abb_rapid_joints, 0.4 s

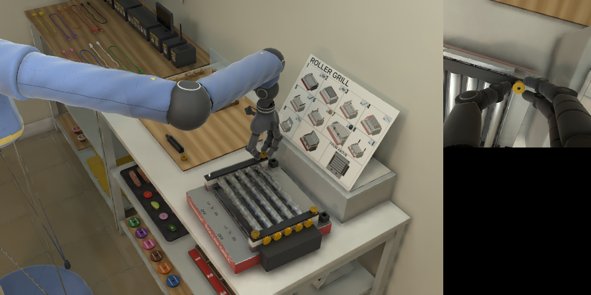R joints 83 55 -94 78 -79 -2 110, 820 -548 1019, 0 0 -100, 100 4 0, 21, tips 0 -23 176, 15 21 176, -15 21 177. Torso joints 906. Base. Camera -151 -1535 2160, 48 61 -63, 78 -62 0
MoveAbsJ [82.6,55.4,-93.9,78.1,-79.1,-2.3,110.2], vmax, fine, tool0;
g_MoveTo 21.4;
Set_thumb [0.0,-22.8,175.6];
Set_index [15.2,21.4,176.4];
Set_middle [-15.2,20.9,176.5];
Set_torso [906.1];
Set_base [0.0,0.0,0.0];

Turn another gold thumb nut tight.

MoveAbsJ [86.6,55.1,-100.0,78.2,-76.9,0.6,66.6], vmax, fine, tool0;
g_MoveTo 27.0;
Set_thumb [0.0,-25.9,176.2];
Set_index [15.2,24.4,178.1];
Set_middle [-15.2,24.5,178.1];
Set_torso [901.0];
